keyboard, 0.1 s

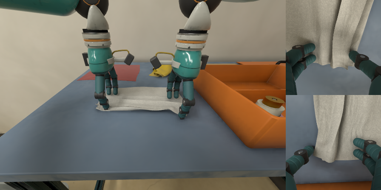R 100 183 250, 0 100 1, -2 -1 100, 73, tips 0 -46 146, 12 44 146, -12 45 146. L -106 182 277, 0 100 0, 2 0 -100, 61, tips 0 37 145, 12 -41 146, -12 -40 146. Base. Head 0 32. Camera 199, 0 53 85, 100 0 0

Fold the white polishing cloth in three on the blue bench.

R> x4 index 0 -1 1 L> x18 thumb 0 2 1 index 0 -1 1 middle 0 -1 1
